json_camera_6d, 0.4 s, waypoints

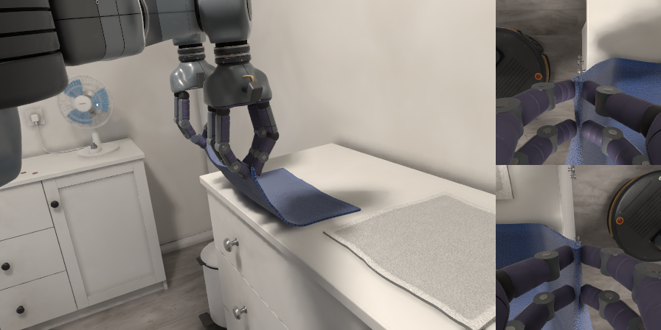R -6 -1 721, 10 94 32, -91 22 -35, 2, tips 22 -12 176, 22 9 177, -22 8 177, -22 -12 176. L -104 -63 942, 10 94 32, 91 -22 35, 1, tips 22 10 176, 22 -10 177, -22 -9 177, -22 12 176. Camera 1313, -10 -94 -31
{"right": {"position": [-0.006, -0.001, 0.721], "rotation": [0.397, 0.256, -0.881, -0.912, 0.218, -0.348], "gripper": 0.002, "thumb": [0.022, -0.012, 0.176], "index": [0.022, 0.009, 0.177], "middle": [-0.022, 0.008, 0.177], "ring": [-0.022, -0.012, 0.176]}, "left": {"position": [-0.104, -0.063, 0.942], "rotation": [-0.399, -0.257, 0.880, 0.912, -0.215, 0.350], "gripper": 0.001, "thumb": [0.022, 0.010, 0.176], "index": [0.022, -0.010, 0.177], "middle": [-0.022, -0.009, 0.177], "ring": [-0.022, 0.012, 0.176]}}

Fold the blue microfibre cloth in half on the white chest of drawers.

{"right": {"position": [0.046, -0.010, 0.741], "rotation": [0.405, 0.251, -0.879, -0.855, 0.443, -0.268], "gripper": 0.000, "thumb": [0.022, 0.016, 0.162], "index": [0.022, -0.029, 0.153], "middle": [-0.022, -0.028, 0.153], "ring": [-0.022, 0.025, 0.155]}, "left": {"position": [-0.048, -0.069, 0.965], "rotation": [-0.406, -0.253, 0.878, 0.908, -0.218, 0.357], "gripper": 0.000, "thumb": [0.022, -0.017, 0.161], "index": [0.022, 0.029, 0.154], "middle": [-0.022, 0.029, 0.153], "ring": [-0.022, -0.025, 0.155]}}
